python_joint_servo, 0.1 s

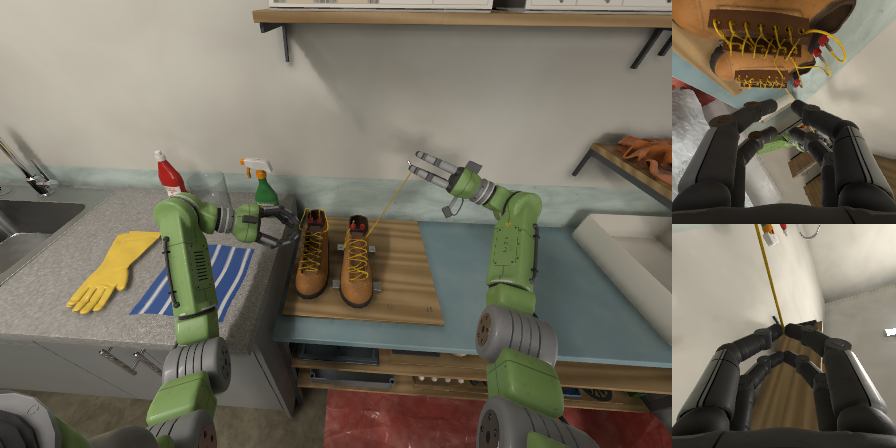R joints 20 33 35 43 133 -99 -104, 702 -158 413, 38 90 23, -86 25 43, 0, tips 18 -8 146, 18 8 146, -18 4 147, -18 -6 147. L joints 20 19 28 84 117 -134 -131, 596 156 264, 35 -82 -45, 83 4 56, 14, tips 18 15 147, 18 -15 147, -18 -15 147, -18 15 147. Torso joints 668. Base. Camera 117 14 723, 74 4 -67, 6 -100 1
right.servo_j([0.351, 0.574, 0.604, 0.744, 2.316, -1.735, -1.813])
right.gripper.move(0.000)
right.move_thumb(0.018, -0.008, 0.146)
right.move_index(0.018, 0.008, 0.146)
right.move_middle(-0.018, 0.004, 0.147)
right.move_ring(-0.018, -0.006, 0.147)
left.servo_j([0.356, 0.326, 0.492, 1.469, 2.039, -2.331, -2.290])
left.gripper.move(0.014)
left.move_thumb(0.018, 0.015, 0.147)
left.move_index(0.018, -0.015, 0.147)
left.move_middle(-0.018, -0.015, 0.147)
left.move_ring(-0.018, 0.015, 0.147)
torso.move(0.668)
base.move(0.000, 0.000, 0.000)

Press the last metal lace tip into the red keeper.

right.move_thumb(0.018, 0.002, 0.141)
right.move_index(0.018, -0.008, 0.138)
right.move_middle(-0.018, -0.014, 0.138)
right.move_ring(-0.018, 0.012, 0.138)
left.servo_j([0.355, 0.327, 0.491, 1.467, 2.039, -2.330, -2.289])
left.move_thumb(0.018, 0.016, 0.146)
left.move_index(0.018, -0.015, 0.146)
left.move_middle(-0.018, -0.016, 0.147)
left.move_ring(-0.018, 0.016, 0.147)
